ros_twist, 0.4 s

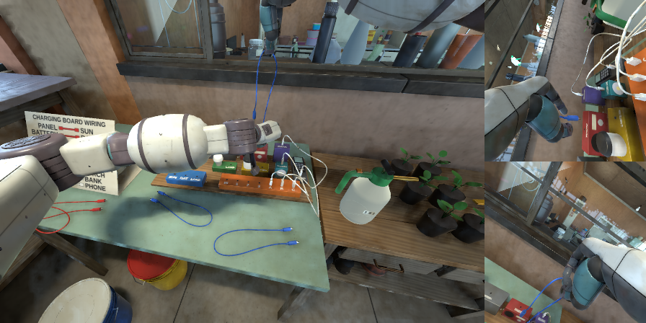R 813 16 495, 30 0 -95, 95 0 30, 0, tips 24 48 134, 28 64 136, 9 55 80. L 805 19 198, 67 25 -70, -55 80 -25, 12, tips 21 -36 153, 23 -81 155, 9 -54 93. Base. Camera 230 12 586, 75 10 -66, 14 -99 0

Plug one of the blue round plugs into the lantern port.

right_twist: {linear: {x: 0.000, y: 0.000, z: 0.000}, angular: {x: 0.00, y: 0.00, z: 0.00}}
right_gripper: {position: 0.000}
right_thumb: {thumb_x: 0.000, thumb_y: 0.000, thumb_z: 0.000}
right_index: {index_x: 0.000, index_y: 0.000, index_z: 0.000}
right_middle: {middle_x: 0.000, middle_y: 0.000, middle_z: 0.000}
left_twist: {linear: {x: -0.010, y: 0.002, z: 0.000}, angular: {x: 0.00, y: 0.00, z: 0.00}}
left_gripper: {position: 0.012}
left_thumb: {thumb_x: 0.000, thumb_y: 0.000, thumb_z: 0.000}
left_index: {index_x: 0.000, index_y: 0.000, index_z: 0.000}
left_middle: {middle_x: 0.000, middle_y: 0.000, middle_z: 0.000}
cmd_vel: {linear: {x: 0.000, y: 0.000}, angular: {z: 0.000}}
